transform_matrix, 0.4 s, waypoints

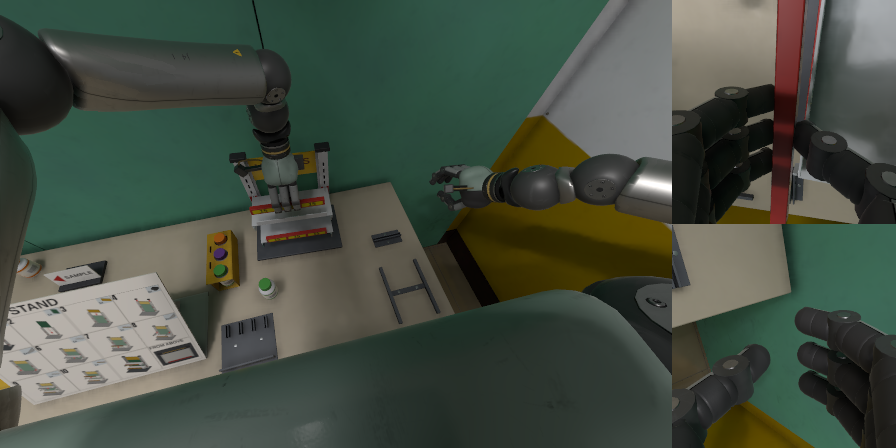R 481 -389 282, 68 16 -72, 73 -7 68, 16, tips 0 -18 145, 23 16 147, 0 16 147, -23 16 147. L 531 9 270, -18 3 -98, 98 -7 -18, 5, tips 0 13 144, 23 -11 146, 0 -11 146, -23 -10 146. Base. Camera 122 -23 785, 52 -12 -84, -23 -97 0
right matrix: -0.056 0.732 0.679 0.481 0.985 -0.069 0.156 -0.389 0.161 0.678 -0.717 0.282; gripper: 0.016; thumb: 0.000 -0.018 0.145; index: 0.023 0.016 0.147; middle: 0.000 0.016 0.147; ring: -0.023 0.016 0.147
left matrix: 0.069 0.982 -0.177 0.531 0.998 -0.065 0.026 0.009 0.014 -0.178 -0.984 0.270; gripper: 0.005; thumb: 0.000 0.013 0.144; index: 0.023 -0.011 0.146; middle: 0.000 -0.011 0.146; ring: -0.023 -0.010 0.146
base: 0.000 0.000 0.000

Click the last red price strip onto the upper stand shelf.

right matrix: -0.055 0.733 0.678 0.482 0.986 -0.069 0.155 -0.387 0.160 0.677 -0.718 0.283; index: 0.023 0.016 0.146; middle: 0.000 0.016 0.146; ring: -0.023 0.016 0.146
left matrix: 0.069 0.982 -0.178 0.532 0.998 -0.065 0.025 0.011 0.012 -0.179 -0.984 0.270; gripper: 0.000; thumb: 0.000 -0.020 0.125; index: 0.023 0.008 0.137; middle: 0.000 0.010 0.135; ring: -0.023 0.012 0.135
base: 0.000 0.001 0.000
